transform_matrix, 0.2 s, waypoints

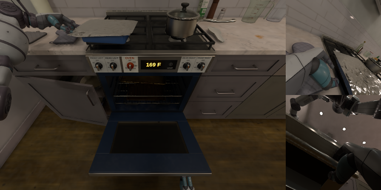R 376 -265 337, 100 1 6, -6 -1 100, 30, tips 22 32 153, 34 84 155, 9 80 153. L 960 387 985, -13 -88 -46, -99 13 3, 23, tips 21 -28 153, 22 -88 155, 9 -54 93. Base. Head 0 49. Camera 260 -1 1215, 66 0 -75, 0 -100 0
right matrix: -0.012 -0.059 0.998 0.376 1.000 -0.013 0.012 -0.265 0.013 0.998 0.059 0.337; gripper: 0.030; thumb: 0.022 0.032 0.153; index: 0.034 0.084 0.155; middle: 0.009 0.080 0.153
left matrix: -0.037 -0.990 -0.133 0.960 -0.464 0.135 -0.875 0.387 0.885 0.029 -0.465 0.985; gripper: 0.023; thumb: 0.021 -0.028 0.153; index: 0.022 -0.088 0.155; middle: 0.009 -0.054 0.093
base: 0.000 0.000 0.000
head: 0.000 0.849

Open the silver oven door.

right matrix: -0.010 -0.047 0.999 0.376 1.000 -0.005 0.010 -0.265 0.004 0.999 0.047 0.338; gripper: 0.036; thumb: 0.022 0.031 0.153; middle: 0.010 0.093 0.155
left matrix: -0.030 -0.990 -0.136 0.960 -0.464 0.134 -0.876 0.387 0.885 0.037 -0.463 0.985; middle: 0.009 -0.054 0.092
